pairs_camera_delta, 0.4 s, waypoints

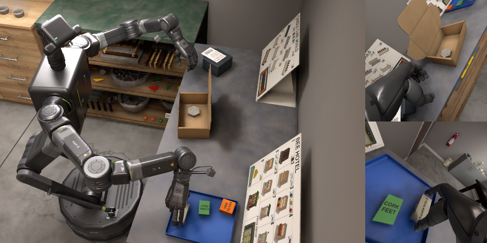R -3 338 1328, 2 66 75, -27 72 -64, 90, tips 15 -5 125, 24 99 126, 6 101 125, -10 40 66, -21 39 59. L 10 -272 1729, 2 66 75, -75 -49 45, 44, tips 15 -17 124, 21 -76 126, 4 -77 125, -12 -77 122, -28 -79 109. Base. Camera 1250, -2 -66 -75

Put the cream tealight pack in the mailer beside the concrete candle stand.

R: position x=+0 y=+8 z=+9 rotation rx=+0.0 ry=+0.1 rz=-0.1 grip=+2 thumb thumb_x=+0 thumb_y=-1 thumb_z=-1 index index_x=+0 index_y=+4 index_z=-2 middle middle_x=+0 middle_y=-2 middle_z=+0 ring ring_x=+0 ring_y=+0 ring_z=+1 little little_x=+0 little_y=+0 little_z=+1 | L: position x=+0 y=+0 z=+0 rotation rx=-0.1 ry=+0.0 rz=+0.0 grip=+1 thumb thumb_x=+0 thumb_y=+0 thumb_z=+0 index index_x=+0 index_y=+0 index_z=+0 middle middle_x=+0 middle_y=+0 middle_z=+0 ring ring_x=+0 ring_y=+0 ring_z=+0 little little_x=+0 little_y=+0 little_z=+0 | base forward=+0 left=+0 turn_left=+0.0
